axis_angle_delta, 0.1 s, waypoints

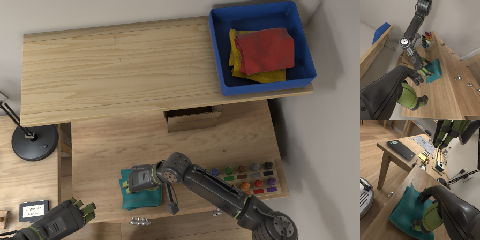R 471 -72 25, -3 2 -100, 12 99 2, 53, tips 15 13 124, 23 81 126, 6 81 126, -10 40 66, -22 39 59. L 420 96 157, 29 -8 -95, -22 96 -15, 35, tips 15 -22 125, 24 -72 125, 6 -72 125, -10 -40 66, -21 -39 59. Base. Camera 337 -149 1044, 31 -8 -95, -22 -98 1

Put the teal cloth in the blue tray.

right position: 0.0 0.0 -0.3; gripper: 5.3; thumb: 0.0 0.0 0.0; index: 0.1 0.1 0.0; middle: 0.0 0.0 0.0; ring: 0.0 0.0 0.0; little: 0.0 0.0 0.0
left position: 0.0 0.0 0.0; rotation: 0.05 -0.40 -0.92 0.5; gripper: 3.4; thumb: 0.0 -0.1 -0.1; index: 0.0 0.1 0.1; middle: 0.0 -0.1 0.0; ring: 0.0 0.0 0.0; little: 0.0 0.0 0.0
base: 0.0 0.0 0.0
